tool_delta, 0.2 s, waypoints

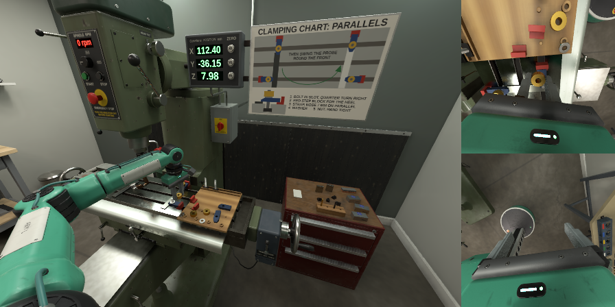R 538 171 -30, 0 100 0, 85 0 -53, 110. L -240 489 630, 0 100 0, -54 0 -84, 29. Base. Head 32 24. Camera 552, 0 41 91, 100 0 0

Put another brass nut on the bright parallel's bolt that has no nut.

R500500500500500500500 L477519499500500452471 B500500500
